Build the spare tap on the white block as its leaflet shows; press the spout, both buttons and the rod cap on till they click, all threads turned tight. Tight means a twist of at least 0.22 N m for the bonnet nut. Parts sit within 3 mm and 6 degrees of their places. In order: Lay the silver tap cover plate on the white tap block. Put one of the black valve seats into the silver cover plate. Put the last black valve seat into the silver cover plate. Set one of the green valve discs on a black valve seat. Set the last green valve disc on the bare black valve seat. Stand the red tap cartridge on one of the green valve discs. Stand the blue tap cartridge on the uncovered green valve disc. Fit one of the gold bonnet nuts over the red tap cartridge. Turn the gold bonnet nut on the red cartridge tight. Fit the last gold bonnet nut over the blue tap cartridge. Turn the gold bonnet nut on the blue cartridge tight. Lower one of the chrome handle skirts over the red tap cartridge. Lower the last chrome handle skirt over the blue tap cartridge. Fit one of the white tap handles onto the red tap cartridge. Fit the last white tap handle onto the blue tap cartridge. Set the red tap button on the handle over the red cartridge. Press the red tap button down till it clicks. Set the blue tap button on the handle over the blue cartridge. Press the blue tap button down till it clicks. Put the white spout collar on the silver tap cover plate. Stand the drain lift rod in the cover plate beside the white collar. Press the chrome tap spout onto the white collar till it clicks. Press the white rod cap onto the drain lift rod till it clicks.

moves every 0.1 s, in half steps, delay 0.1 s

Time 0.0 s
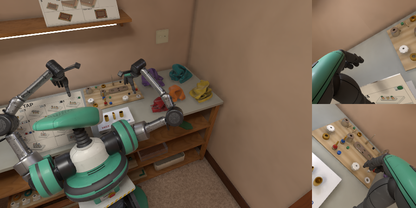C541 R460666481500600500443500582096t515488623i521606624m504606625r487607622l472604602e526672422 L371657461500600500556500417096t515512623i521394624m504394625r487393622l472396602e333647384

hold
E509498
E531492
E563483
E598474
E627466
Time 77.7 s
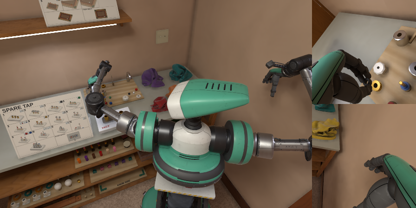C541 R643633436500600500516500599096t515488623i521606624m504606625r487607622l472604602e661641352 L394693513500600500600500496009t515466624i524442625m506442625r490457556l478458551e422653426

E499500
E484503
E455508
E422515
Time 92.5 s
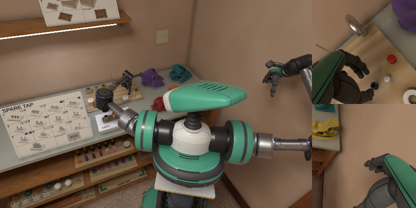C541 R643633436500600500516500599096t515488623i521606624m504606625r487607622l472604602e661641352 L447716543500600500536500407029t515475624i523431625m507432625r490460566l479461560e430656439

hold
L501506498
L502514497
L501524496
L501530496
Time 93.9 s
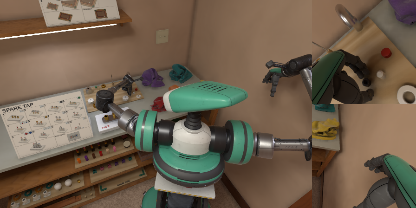C541 R643633436500600500516500599096t515488623i521606624m504606625r487607622l472604602e661641352 L447724543500600500536500407029t515475624i523431625m507432625r490460566l479461560e430659439

Lt500498500i500501500m500501500
Lt501493498i500503499m500502499r500500499l500500499
Lt501488497i500505498m499504498r500500497l500500497
Lt501487497l501500497
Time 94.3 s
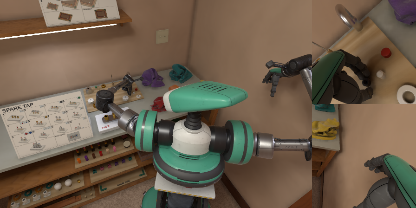C541 R643633436500600500516500599096t515488623i521606624m504606625r487607622l472604602e661641352 L447725543500600500536500407017t515468623i523436625m506436624r490460565l479461559e430659439

Lr500500497
Lr500500497l501499497
Li499502500m500504499r500500497
L500496500t500499500i499501501m500503500r500500497
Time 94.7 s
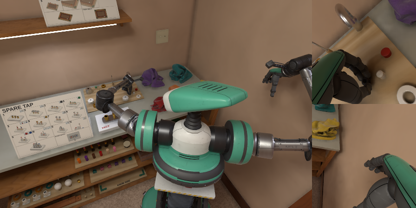C541 R643633436500600500516500599096t515488623i521606624m504606625r487607622l472604602e661641352 L447725543500600500536500407011t516464623i524439624m506437624r490460562l479461556e430659439

L500492500t500498500r500500497l500500498
L498484499m500504499l500500498
L499478497t500495499i500503499r500499498
L499468494l500499498
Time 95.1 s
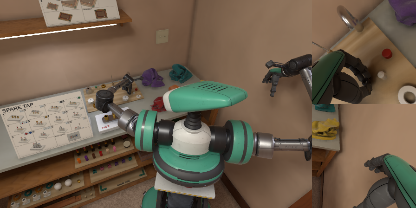C541 R643633436500600500516500599096t515488623i521606624m504606625r487607622l472604602e661641352 L447722542500600501536501407011t516465624i523440625m506438625r491460559l479460553e430658439

L500464490498502499500r499499499
L498464474498504499500r499499499e480488472
L499468456500504500500l500499499e471492458
L494474438500504500500t499495499m501504499r500499499
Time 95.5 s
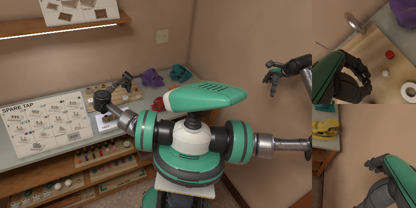C541 R643634436500600500516500599096t515488623i521606624m504606625r487607622l472604602e661641352 L447715538500600500534500406011t516465624i523440625m506438625r490459557l479459551e426657434

L494476428500506500500t499494498r500499499
L492478419498506499500t500492497i500502499m500505498
L492474412498506499500t500491497i500503499r500499499
L493474403498506499500
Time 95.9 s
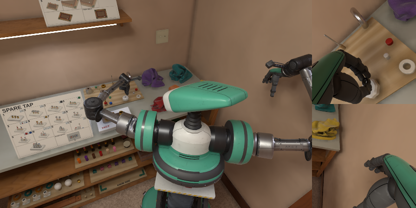C541 R643633436500600500516500599096t515488623i521606624m504606625r487607622l472604602e661641352 L445710522500600501531501405010t515464623i524441624m506438625r490458556l478458551e418660419

L492474398500508500500m500506498
L492476395500508500500
L490478394498508499500e488552407
L492480395498508499500e495558405
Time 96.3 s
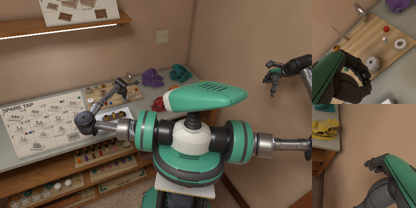C541 R643633436500600500516500599096t515488623i521606624m504606625r487607622l472604602e661641352 L443705501500600502526502403010t515464623i524441624m506438625r490457556l478458551e413669399

L494482396498508499500e504558409
L492484405497506501500e511548420
L493488418497506501500
L494492435
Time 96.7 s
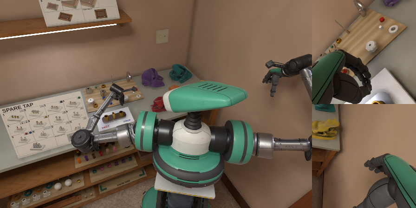C541 R643633436500600500516500599096t515488623i521606624m504606625r487607622l472604602e661641352 L442702482500600502522502402010t515464623i524441624m506438625r490457556l478458551e415680382

L496498449498504499500
L497504469
L499508487t500495499i499500500
L499506497
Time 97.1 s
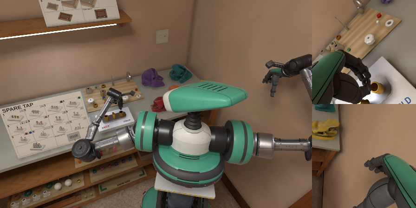C541 R643633436500600500516500599096t515488623i521606624m504606625r487607622l472604602e661641352 L441702474500600501520501402010t515464623i524441624m506438625r490457556l478458551e417683375

Lm500505498
Lt501494498
hold
L500500500
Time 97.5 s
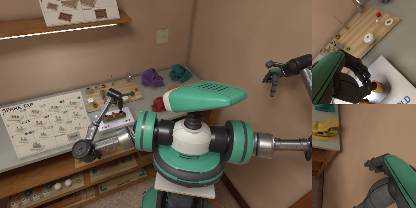C541 R643633436500600500516500599096t515488623i521606624m504606625r487607622l472604602e661641352 L441703474500600501520501402011t516465624i523440625m506439625r490457556l478458551e417683375

L501504498498500503500
L501510498495500507500
L502520497495502507500
L504526498495500507500
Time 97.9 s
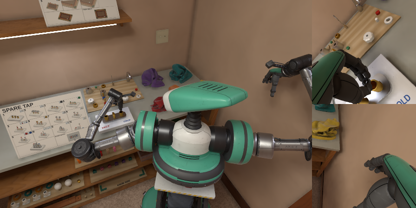C541 R643633436500600500516500599096t515488623i521606624m504606625r487607622l472604602e661641352 L441705474497600499520499402011t516465623i523440625m506439625r490457556l478458551e416682375

L502526497e501502498
L501520498e502506497
L500514500
L499508502
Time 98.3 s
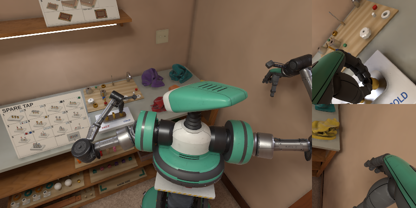C541 R643633436500600500516500599096t515488623i521606624m504606625r487607622l472604602e661641352 L442709474495600497520498402011t516465623i523440625m506439625r490457556l478458551e417682375

Lt499495498i500501500
Lt498493498
Lt499492498i500502500m500505499
Lt499490497m500505498
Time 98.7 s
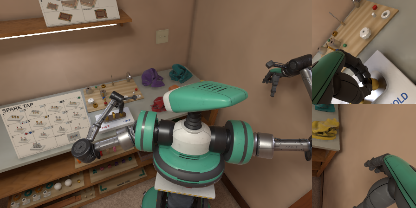C541 R643633436500600500516500599096t515488623i521606624m504606625r487607622l472604602e661641352 L442709474495600498520499402010t516465624i523441625m506440624r490457556l478458551e417682374

L500500500500500500500
hold
hold
hold
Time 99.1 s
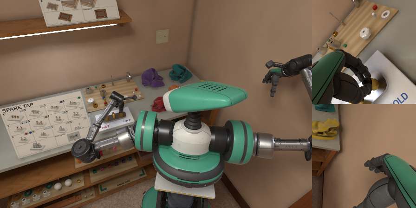C541 R643633436500600500516500599096t515488623i521606624m504606625r487607622l472604602e661641352 L442709474495600498520499402010t516465623i523441625m506439624r490457556l478458551e417682374

Lt499492498
Lt500497499i500501500m500502499
Lt500501500i500499500m500499500
Lt500501500
Lt500501500i500498500m500498500
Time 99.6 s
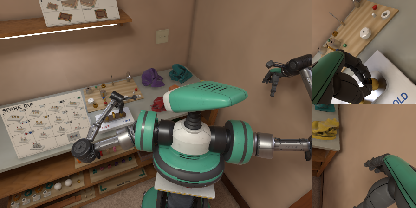C541 R643633436500600500516500599096t515488623i521606624m504606625r487607622l472604602e661641352 L442709474495600498520499402012t516466624i524441625m506439624r490457556l478458551e417682374

Lt500502500i500497500m500497500
Lt500505500i500494500m500495500r500500501
Lt500507500i500492500m500492501r500502503l501502503
Lt499506500m500491501r500502506l500502505
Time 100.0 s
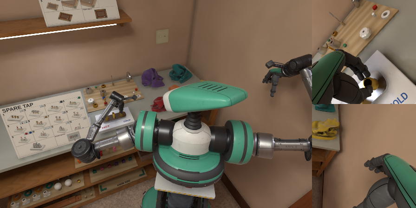C541 R643633436500600500516500599096t515488623i521606624m504606625r487607622l472604602e661641352 L442709474495600498520499402022t516471624i524435625m506434624r490458557l479459551e417682374

Lm500497501r500501504l500501504
Lr500500503l500501502
Lr500500502l500500502
Lt500501500m500501500
Lr500500502
Lr500500502l501500502
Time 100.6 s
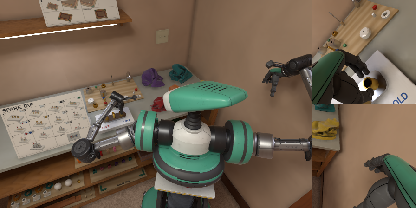C541 R643633436500600500516500599096t515488623i521606624m504606625r487607622l472604602e661641352 L442709474495600498520499402029t515475624i524431625m506431625r490459564l478461557e417682374

Lr500500502
Lr500500502
Ll500500502
L500498500l500500501
L500492500
L498482503500504500500
L493474510500508500500
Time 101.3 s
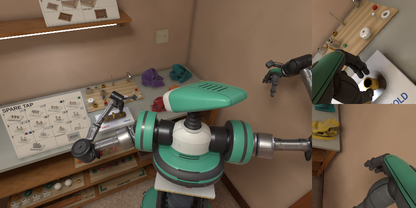C541 R643633436500600500516500599096t515488623i521606624m504606625r487607622l472604602e661641352 L442708474495600498520499402029t515475624i524431625m506431625r490459566l479461559e416682375

L482480529500512500500
L472492548501516498500
L463504569499520497500
L455508580499524497500e489482555
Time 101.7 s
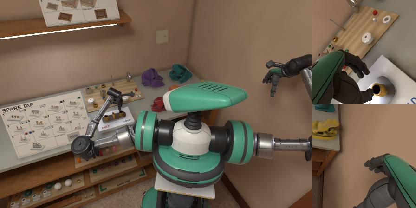C541 R643633436500600500516500599096t515488623i521606624m504606625r487607622l472604602e661641352 L438705481495600498510499401029t515475624i524431625m506431625r490459566l479461559e414679381

L449510589501526498500
L447512592502526497500
L446514594502526497500
L446518594502528497500
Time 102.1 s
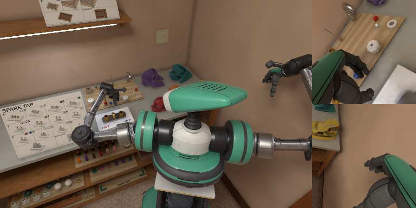C541 R643633436500600500516500599096t515488623i521606624m504606625r487607622l472604602e661641352 L428708499497600498492498400029t515475624i524431625m506431625r490459566l479461559e413672395

L447522595504528498500
L446524594501528498500
L450520584501526498500
L456518574503522499500
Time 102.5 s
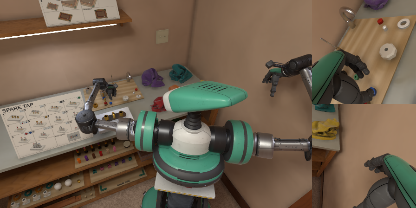C541 R643633436500600500516500599096t515488623i521606624m504606625r487607622l472604602e661641352 L417712518499600498473498404029t515475624i524431625m506431625r490459566l479461559e416662415

L464516560503516499500
L473514547503514499500
L484514528503510499500
L493514514502506501500
